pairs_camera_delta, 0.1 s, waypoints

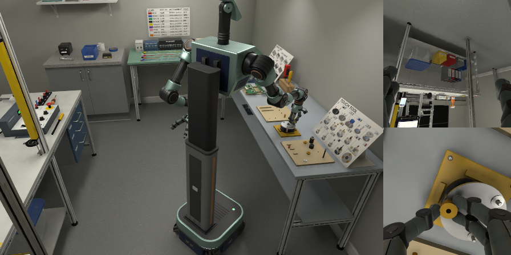R 740 -40 1981, 1 84 54, -84 30 -45, 13, tips 0 -16 146, 12 15 147, -12 13 146. L -95 30 1965, -60 80 -5, 62 42 -67, 126, tips 0 75 145, 12 -74 147, -12 -74 147. Base. Camera 1964, -1 -84 -54

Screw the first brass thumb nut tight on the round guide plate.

R: position x=+0 y=+0 z=+0 rotation rx=+0.1 ry=+0.8 rz=+0.5 grip=-13 thumb thumb_x=+0 thumb_y=+12 thumb_z=-5 index index_x=+0 index_y=-9 index_z=-4 middle middle_x=+0 middle_y=-7 middle_z=-3 | L: position x=+0 y=+0 z=-1 rotation rx=+0.2 ry=+0.0 rz=-0.1 | base forward=+0 left=+0 turn_left=+0.0
